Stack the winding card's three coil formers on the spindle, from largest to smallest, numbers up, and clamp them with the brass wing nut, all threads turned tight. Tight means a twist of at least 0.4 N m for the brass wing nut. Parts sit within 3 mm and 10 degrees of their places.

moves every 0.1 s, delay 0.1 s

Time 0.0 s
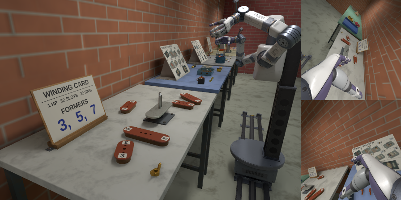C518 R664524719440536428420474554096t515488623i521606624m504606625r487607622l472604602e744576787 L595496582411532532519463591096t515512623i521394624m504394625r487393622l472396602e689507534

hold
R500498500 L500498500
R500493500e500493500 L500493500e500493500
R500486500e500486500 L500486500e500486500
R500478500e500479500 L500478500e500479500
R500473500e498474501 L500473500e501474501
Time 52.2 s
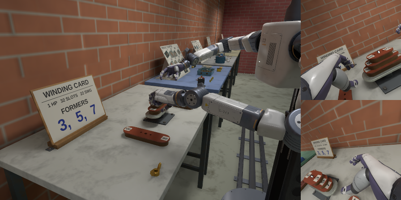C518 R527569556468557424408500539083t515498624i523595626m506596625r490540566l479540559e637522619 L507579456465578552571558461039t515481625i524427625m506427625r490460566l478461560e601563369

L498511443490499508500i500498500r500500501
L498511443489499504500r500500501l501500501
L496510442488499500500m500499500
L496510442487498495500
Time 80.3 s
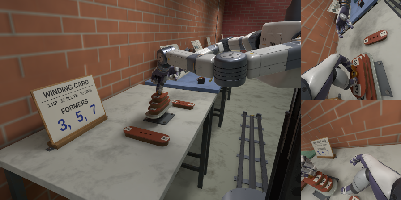C518 R527569556468557424408500539083t515498624i523595626m506596625r490540566l479540559e637522619 L510573500478598501497500400027t517474625i523433626m507433625r490459566l479461559e562528408

L500499500501521509500t495495499
L500498500502521509500t494495499
L500499500503521508500
L500498500503521507500t494495498i501500499
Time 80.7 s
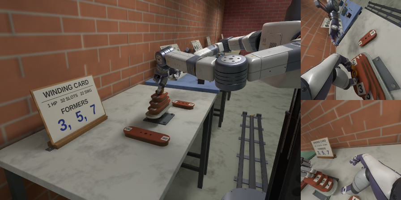C518 R527569556468557424408500539083t515498624i523595626m506596625r490540566l479540559e637522619 L510573500468594510471500404026t517474625i523434626m507433625r490459566l479461559e562531407

L500499501502520505500t493496498
L499499501501520503500
L499499501500521501500e496496517
L499499501500521500500t492496499
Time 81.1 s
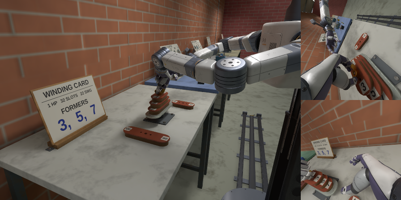C518 R527569556468557424408500539083t515498624i523595626m506596625r490540566l479540559e637522619 L510573500466591521447500415025t517473624i524434625m507433625r490459566l479461559e562533409

L499499502500521500500t491496499
L499499502500521500500
L499499502500522501500
L499499503500522500500t490496498i500501500
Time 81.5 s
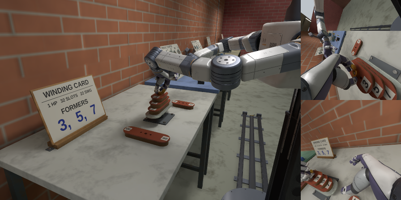C518 R527569556468557424408500539083t515498624i523595626m506596625r490540566l479540559e637522619 L510573500473591530427500432025t518473624i524432625m507433625r490459566l479461559e561532417

L499499503500522500500t489497498
L499500503500522500500t487497498i500503500
L500500503500519500500
L500500503500515500500t485496499
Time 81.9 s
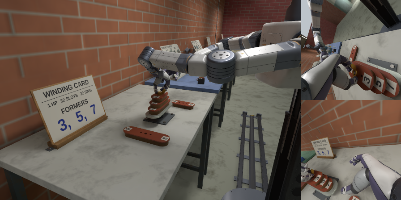C518 R527569556468557425408500539083t515498624i523595626m506596625r490540566l479540559e637522619 L510572500481591536411500454027t519473624i523430626m507433625r490459566l479461559e560529428

L500500503500511500500t484496499i501506499
L500500503500509500500t483496498i501507499
L500501503500508500500t482496498
L500501503500508500500t481496497i501509498
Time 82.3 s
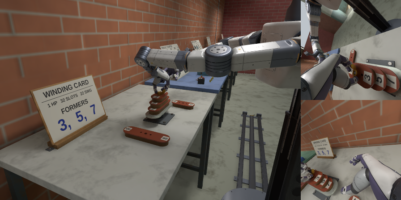C518 R528569556468557425408500539083t515498624i523595626m506596625r490540566l479540559e637522619 L510572500487591538406500466028t520473625i523429626m507433625r490459566l479461559e561525437

L500501503500509501500t480496497
L499501501500499500500t479496497i501510498
Lt478496497i501511498
Lt477496497
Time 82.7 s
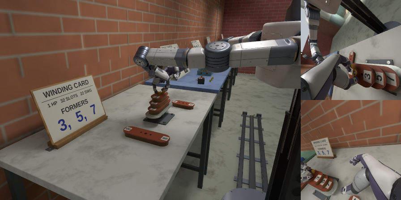C518 R528569556468557424408500539083t515498624i523595626m506596625r490540566l479540559e637522619 L510572500488592538404500471027t520473624i524430626m507433625r490459566l479461559e562523442

L499500502i500511498
Lt478496496i500512497
L499500502500499501500t477498496i500510498m500498500
L499500503500493501500
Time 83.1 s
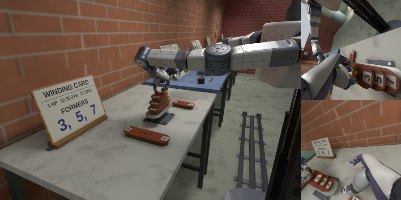C518 R528569556468557424408500539083t515498624i523595626m506596625r490540566l479540559e637522619 L510572500488592538406501467027t518473625i524431626m507433625r490459566l479461559e561525439

L499500503501487502500t477498496i500509498
L499500504501484502500t479498496
L500498505501482502500t482507496i501498499m500491500
L500492505501482501500t485516497i502488500m500485500
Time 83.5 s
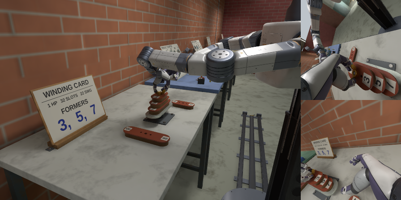C518 R528569556468557424408500539083t515498624i523595626m506596625r490540566l479540559e637522619 L510572500481592535412500453029t509475624i525433625m507431625r490459566l479461559e560529428

L501485505501483501500t487517497i502483500m500486500e501499472
L503479501501485500500t502513500i499485501
L507477496502486500500t516504503
L515478490505486501500t518499503
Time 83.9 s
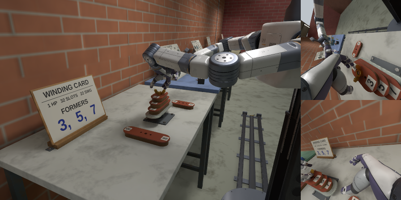C518 R527569557468557424408500539083t515498624i523595626m506596625r490540566l479540559e637522619 L510568501472591531425499434060t496492621i526419625m507416626r490459566l479461559e561530417

L522481486507484501500t513497502i499499500
L528484483508483502500t506498501
L530485482509483501500
L531485482509484502500
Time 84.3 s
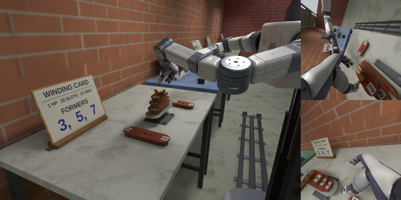C518 R527569556468557424408500539083t515498624i523595626m506596625r490540566l479540559e637522619 L517560496465588531440504420061t514491624i524416625m507416626r490459566l479461559e564532400

L531485483510483502500
L530486483509483502500e523500456
L530487484509484501500e522496461
L528487485508486501500
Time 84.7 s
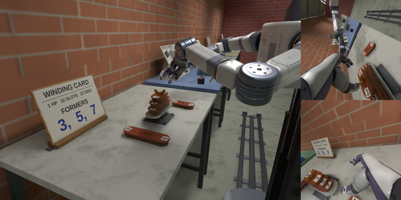C518 R527569556468557424408500539083t515498624i523595626m506596625r490540566l479540559e637522619 L528554490455583532459513410061t514491625i524416625m507416626r490459566l479461559e572534382

L524488487508488501500
L518492490506490501500
L513494493504492500500
L506497497502496500500
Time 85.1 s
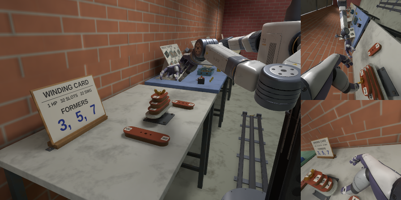C518 R527569556468557424408500539083t515498624i523595626m506596625r490540566l479540559e637522619 L537550484448579532475522406061t515491625i524416625m507416626r490459566l479461559e579533371

hold
hold
hold
hold
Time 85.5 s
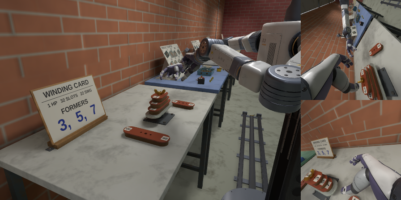C518 R527569556468557424408500539083t515498624i523595626m506596625r490540566l479540559e637522619 L539549483447578532478523405061t515491625i524416625m507416626r490459566l479461559e581533370

hold
hold
hold
hold
